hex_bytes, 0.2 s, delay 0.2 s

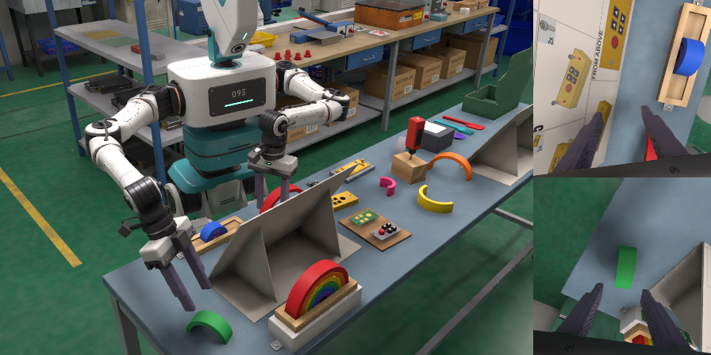R -155 750 778, 38 91 -16, 38 0 93, 62. L 13 749 1125, -1 100 -1, -89 -1 46, 62. Base. Camera 865, 0 50 87, 100 0 0

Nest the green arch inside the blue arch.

88B81193380080080084A80080080080080080083F800800800
